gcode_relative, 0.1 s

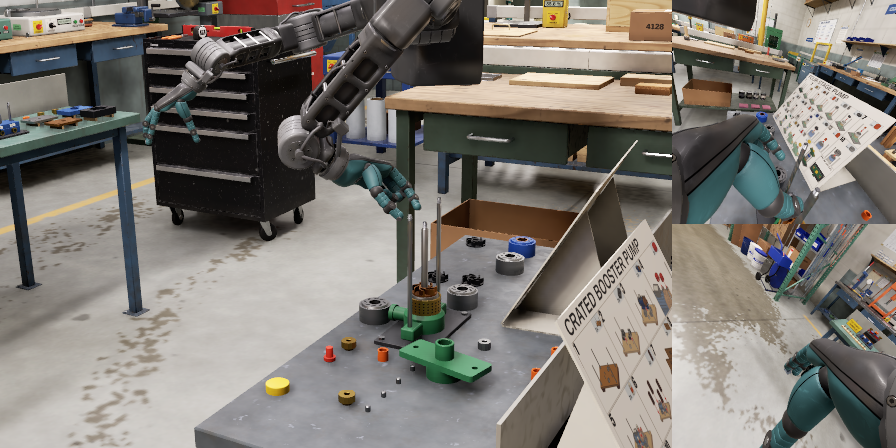R 612 -174 208, 0 0 -100, 100 0 0, 96, tips 15 -12 123, 21 106 124, 4 106 125, -13 107 122. L 111 516 215, -60 40 -69, 55 84 0, 35, tips 15 -12 124, 15 -81 126, 6 -43 74, -10 -40 66. Base. Camera 277 2028 663, -3 -95 -30, -100 4 -2

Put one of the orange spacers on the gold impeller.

T2 G91 G1 X-7.6 Y1.4 Z11.9 A-0.3 B-0.4 C-0.1 S34.5
